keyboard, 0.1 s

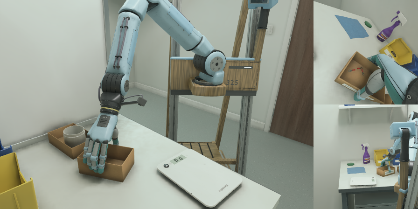R -148 423 595, 0 100 0, -26 0 -97, 96, tips 15 -15 122, 22 109 123, 4 103 126, -13 100 122, -28 106 101. Camera 467, 1 37 93, 100 -1 0

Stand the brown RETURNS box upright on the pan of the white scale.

> d2 r4 w1 x5
